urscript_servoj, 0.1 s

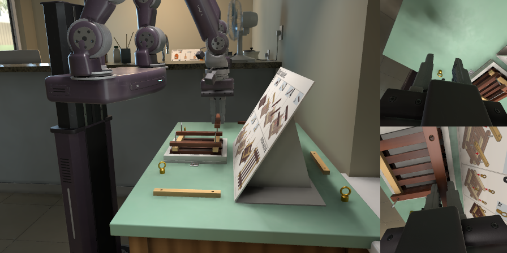R joints -20 26 26 103 0 23 -82, 402 -63 118, 1 0 -100, 98 22 1, 15. L joints 10 -2 41 115 0 27 28, 327 236 172, -1 0 -100, 62 -78 0, 36. Torso joints 780. Base. Camera 647 -975 338, -34 91 -25, 94 34 -2
servoj([-0.3551, 0.4567, 0.4588, 1.8021, -0.0073, 0.4094, -1.4314]) # right
rq_move(215) # right
servoj([0.1757, -0.0361, 0.7148, 2.0065, 0.0050, 0.4636, 0.4887]) # left
rq_move(158) # left
set_torso([0.780])
set_base([0.000, 0.000, 0.0000])

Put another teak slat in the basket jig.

servoj([-0.3596, 0.4525, 0.4679, 1.8140, -0.0060, 0.3936, -1.4277]) # right
rq_move(255) # right
set_base([0.000, 0.000, 0.0003])
